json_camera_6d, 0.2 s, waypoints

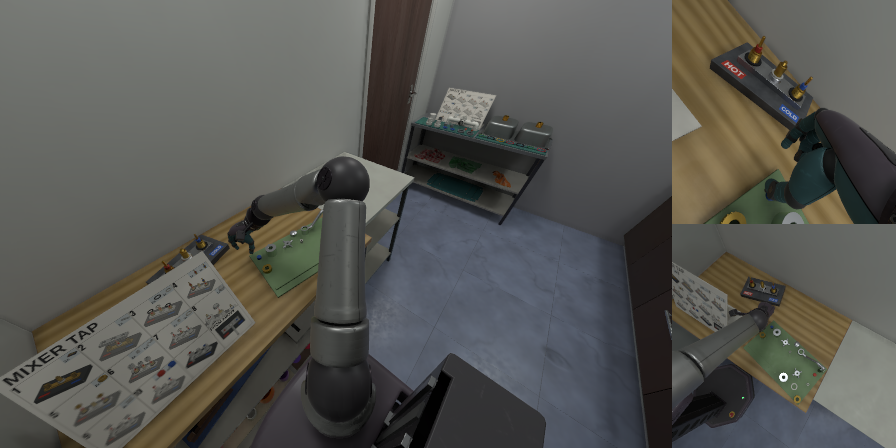R -337 91 847, -5 76 65, -96 -22 19, 28, tips 15 17 124, 15 76 125, 6 43 74, -10 40 66, -21 39 60. Base. Camera 756, 0 -73 -68
{"arm": {"position": [-0.337, 0.091, 0.847], "rotation": [-0.289, 0.610, -0.738, -0.956, -0.222, 0.191], "gripper": 0.028, "thumb": [0.015, 0.017, 0.124], "index": [0.015, 0.076, 0.125], "middle": [0.006, 0.043, 0.074], "ring": [-0.010, 0.040, 0.066], "little": [-0.021, 0.039, 0.060]}, "base": [0.000, 0.000, 0.000]}

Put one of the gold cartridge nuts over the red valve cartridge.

{"arm": {"position": [-0.278, 0.129, 0.855], "rotation": [-0.218, 0.611, -0.761, -0.975, -0.163, 0.149], "gripper": 0.028, "thumb": [0.016, 0.016, 0.124], "index": [0.015, 0.077, 0.125], "middle": [0.006, 0.044, 0.074], "ring": [-0.010, 0.039, 0.066], "little": [-0.021, 0.039, 0.060]}, "base": [0.000, 0.000, 0.000]}
